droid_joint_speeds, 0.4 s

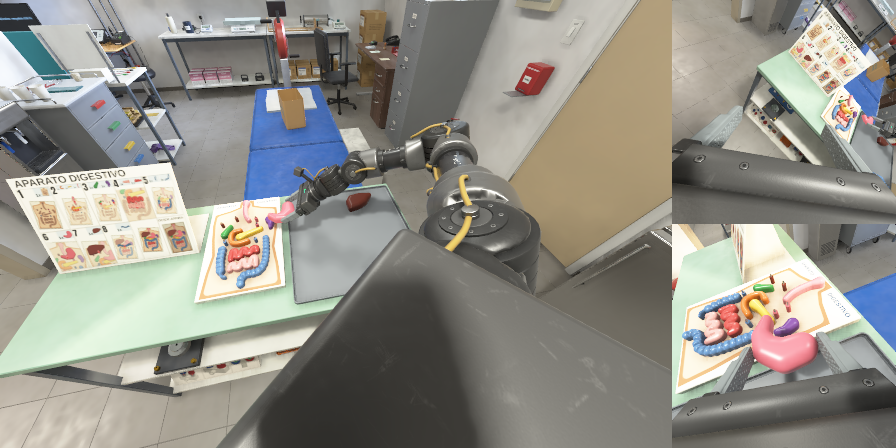R joints 62 70 -88 99 -17 3 -108, 583 -375 936, 61 51 -61, 64 -77 0, 87. L joints 63 115 -43 143 -44 8 -43, 375 432 1214, 72 -30 -63, -13 -95 29, 110. Torso joints 794. Base. Head -50 49. Camera 100 -60 1487, 42 -51 -75, -77 -64 0

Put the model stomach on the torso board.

[0.25, -0.62, -0.01, -0.74, -0.34, 0.51, -0.28, 0.30, 0.00, 0.00, 0.00, 0.00, 0.00, 0.00, 0.00, 0.00, 0.000, 0.000, 0.000, 0.000, 0.00, 0.00]
